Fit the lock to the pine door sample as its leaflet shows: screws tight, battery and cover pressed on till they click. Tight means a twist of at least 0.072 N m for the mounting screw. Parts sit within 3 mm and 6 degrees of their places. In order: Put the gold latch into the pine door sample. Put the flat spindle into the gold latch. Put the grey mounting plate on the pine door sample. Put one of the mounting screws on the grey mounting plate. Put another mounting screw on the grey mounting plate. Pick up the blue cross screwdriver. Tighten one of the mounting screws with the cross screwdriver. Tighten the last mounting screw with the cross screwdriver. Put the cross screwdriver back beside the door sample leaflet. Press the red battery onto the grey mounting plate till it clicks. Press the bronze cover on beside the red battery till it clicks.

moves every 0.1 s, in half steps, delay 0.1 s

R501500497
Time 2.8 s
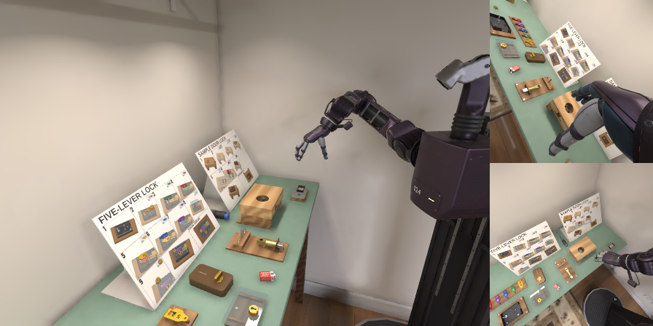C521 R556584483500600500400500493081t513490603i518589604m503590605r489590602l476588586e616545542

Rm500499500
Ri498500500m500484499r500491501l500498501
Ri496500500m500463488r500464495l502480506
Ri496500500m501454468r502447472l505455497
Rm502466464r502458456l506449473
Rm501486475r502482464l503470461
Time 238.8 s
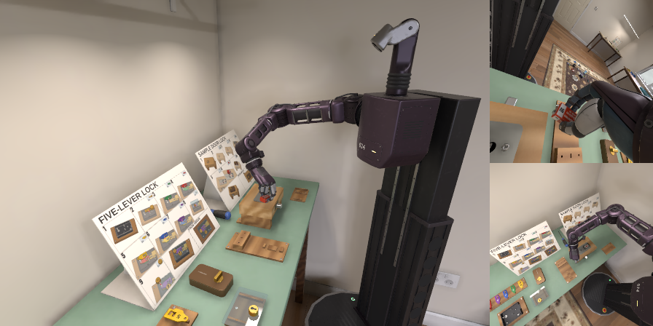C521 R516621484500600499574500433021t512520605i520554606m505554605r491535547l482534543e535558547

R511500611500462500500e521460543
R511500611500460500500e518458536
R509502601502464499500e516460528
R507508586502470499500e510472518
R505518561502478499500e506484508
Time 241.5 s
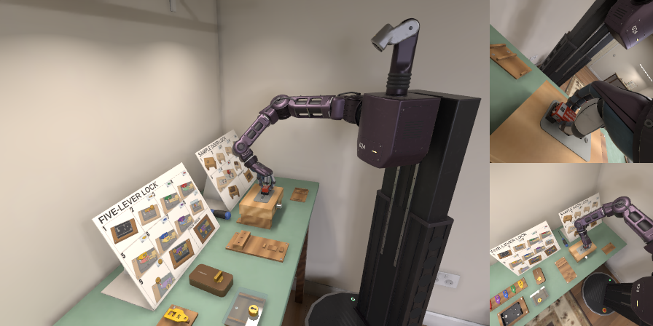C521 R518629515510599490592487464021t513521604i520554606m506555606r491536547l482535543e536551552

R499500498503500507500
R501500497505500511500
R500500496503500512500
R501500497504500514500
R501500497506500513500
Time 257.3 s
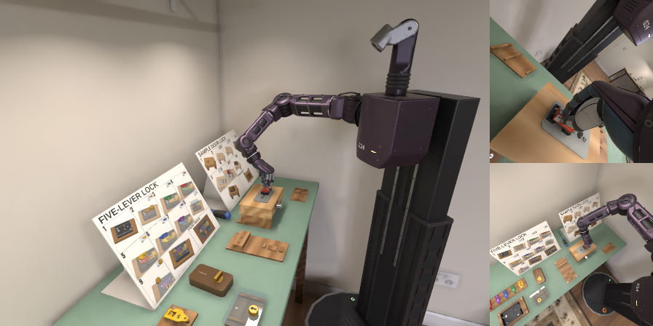C521 R518626517500600494593498464000t513531604i519541604m505541603r492535551l482534546e541549558

Rt501506498i500499500m500498500
R504500498
Rm500498499
Ri500498500
Rt501506498
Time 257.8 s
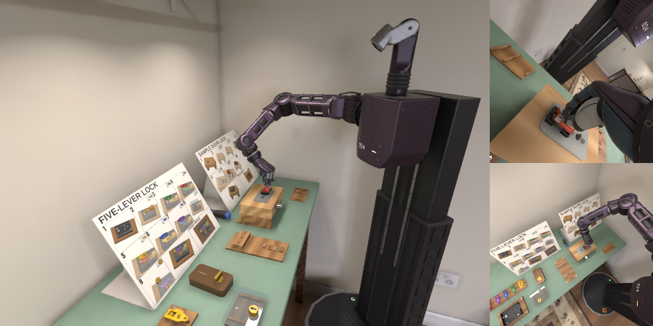C521 R519625517500600494593498464000t513532604i519540604m505541604r492535551l482534546e541549558

hold
R504502500
R505504502t501507498
R505506507i499498499
Rt502507498m500500501
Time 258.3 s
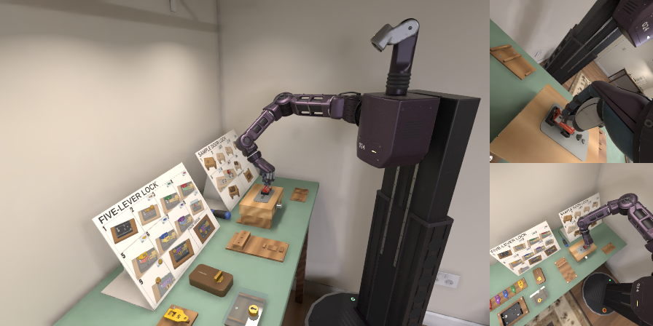C521 R519626517500600494593498464000t512531604i519540605m505540603r492535551l482534546e541549559

Rt503508498
R506502499t504508498
Ri501500500
hold
R504504500
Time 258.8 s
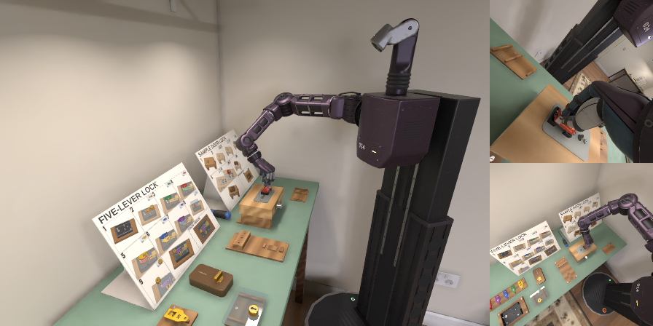C521 R519626517500600494593498464000t512531605i519540604m505540604r492535551l482534546e541549559

R504506500i499500500
R506506499
Rt505509498
R504508498t505509497i500499499
R503508497
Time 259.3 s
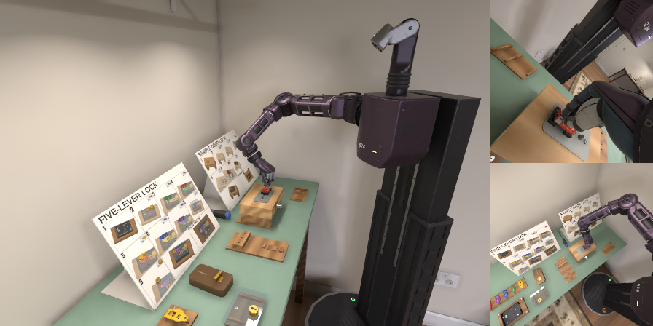C521 R519626517500600494593498464000t512531605i519540605m505539603r492535551l482534546e541549559

hold
R504506494
R503506492
R501508491
hold
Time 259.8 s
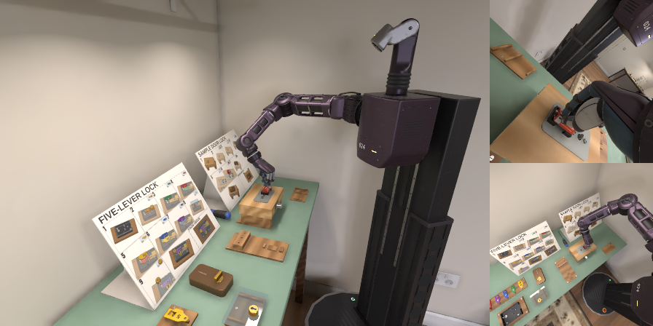C521 R518626517500600494593498464000t514530605i519539604m505540604r492535551l482534546e541549558

R503506492m500499499
R502506490
R502506490
R503506492t500509498
hold
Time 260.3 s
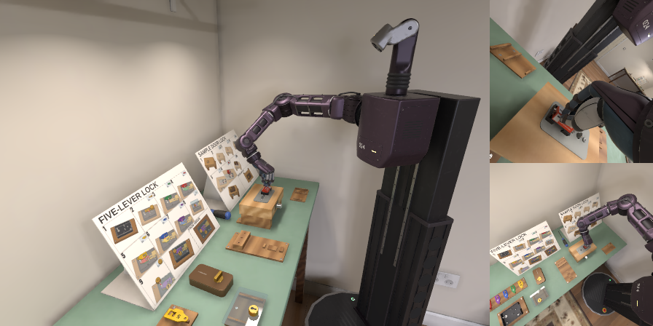C521 R518626516500600494593498464000t517531605i519540604m505540603r492535551l482534546e540549557

Rt498508498
hold
R504508494t497508497
R504512494m500499500
R504516494
R504520494i500501501
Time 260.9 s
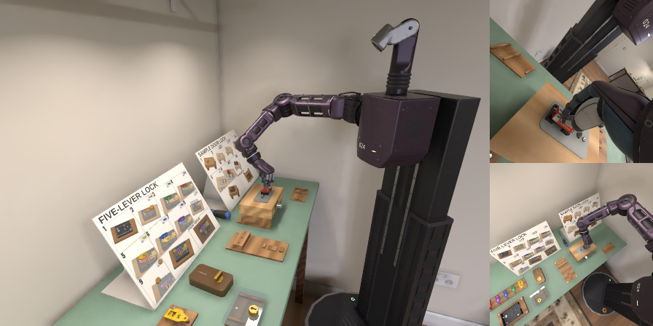C521 R518627516499600494593498464000t516529605i519539603m505539603r492535551l482534546e540550557

R505522496t497511497i500501501m500501501
R503528497
R503532497
hold
hold
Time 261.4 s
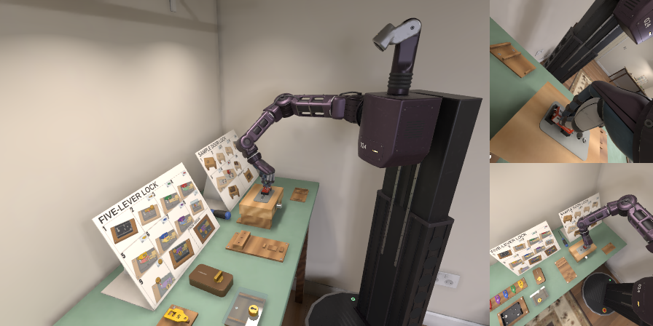C521 R518627516499600495593499463000t515526605i518536603m505540604r492535551l482534546e540550557

hold
R502520499
R503510501
R503500503
R506492504
R507492501
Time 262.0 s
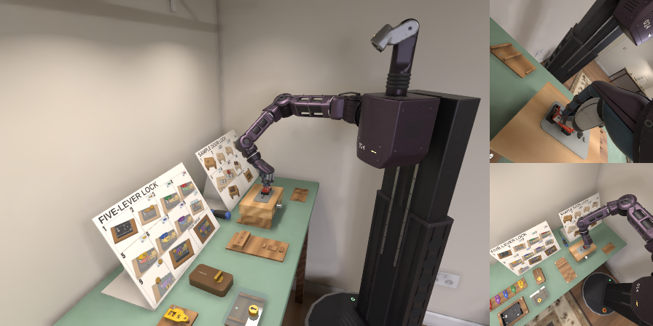C521 R518626517500600494593498464000t513531605i519540604m505541604r492535551l482534546e541550558

Ri500499499m500499499
Rt501507498i500498499m500498499
hold
hold
R505492496502500506500t501504499i500499500m500499500
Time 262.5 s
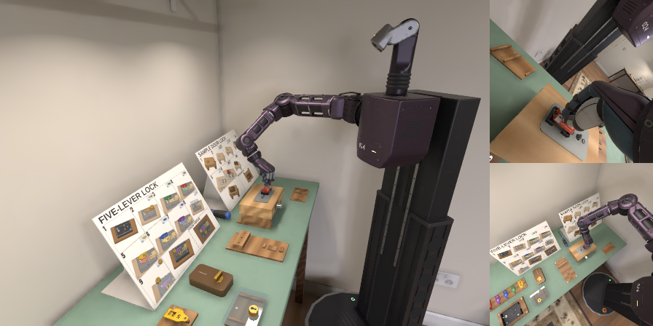C521 R519625517500600494593498464000t513532604i519540604m505541604r492535551l482534546e541549559

R508484494507500512500t500501500i500501500m500501500
R511486491513500520500t500497500i500502500m500503500
R513492490516500526500t499488500i501514501m501514500r500500502l500500501
R512498488515500530500t500483500i501521501m500520501l500499502e511476510
R512498488515500530500t500487500i501518501m500517501l501499502
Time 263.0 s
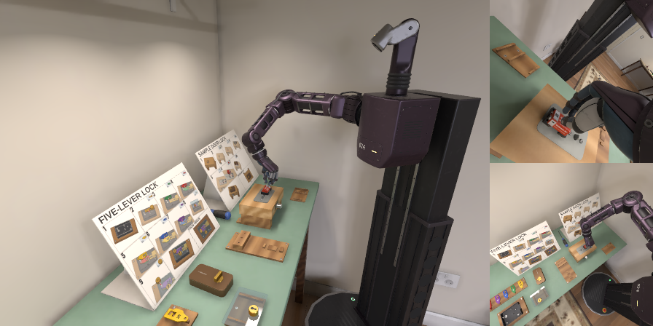C521 R520623515481598505592519465018t513523604i520552605m506554605r492534553l482534548e544545562

R512498488514500527500i500511500r500500502l501499502
R510500489512500523500
R506500493509500516500l500500501
Rr500499501
hold
